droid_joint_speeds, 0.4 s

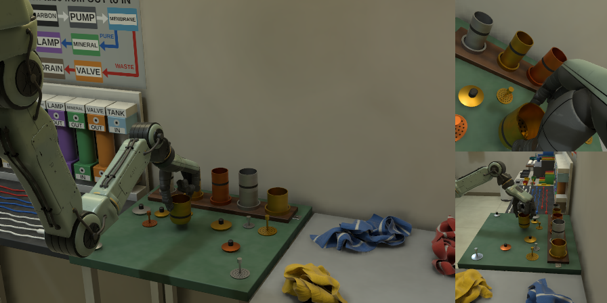R joints -15 14 101 -8 -80 13, 647 139 85, 0 0 -100, 100 2 0, 34, tips 20 20 148, 20 93 150, 8 53 84, -13 48 76. Torso joints 672. Base. Camera -595 -1107 895, 71 61 -36, 64 -77 -4

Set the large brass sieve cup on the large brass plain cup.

[0.22, 0.34, -0.04, 0.13, -0.27, -0.23, 0.83, 0.000, 0.000, 0.000, 0.000, 0.000, 0.000, 0.000, 0.000, -0.009, 0.000, 0.003, -0.009, 0.000, 0.000, 0.000, 0.000]
